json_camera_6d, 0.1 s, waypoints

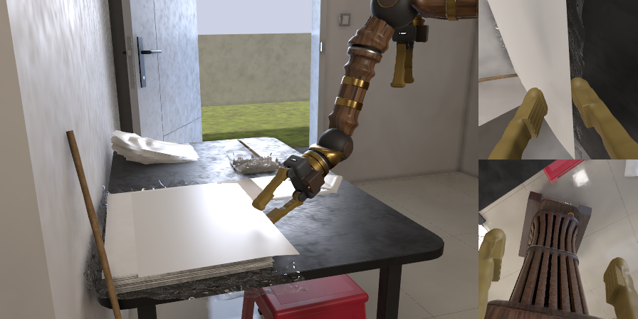R 383 -186 991, 3 97 26, 51 -23 83, 100. L 51 98 816, -72 61 -33, 43 76 48, 26. Camera 345, -2 -97 -26
{"right": {"position": [0.383, -0.186, 0.991], "rotation": [-0.860, -0.110, 0.498, 0.510, -0.234, 0.828], "gripper": 0.100}, "left": {"position": [0.051, 0.098, 0.816], "rotation": [-0.549, -0.205, 0.810, 0.427, 0.764, 0.483], "gripper": 0.026}}

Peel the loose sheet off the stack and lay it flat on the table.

{"right": {"position": [0.383, -0.185, 0.991], "rotation": [-0.860, -0.111, 0.498, 0.510, -0.234, 0.828], "gripper": 0.100}, "left": {"position": [0.042, 0.099, 0.815], "rotation": [-0.553, -0.207, 0.807, 0.430, 0.758, 0.490], "gripper": 0.000}}
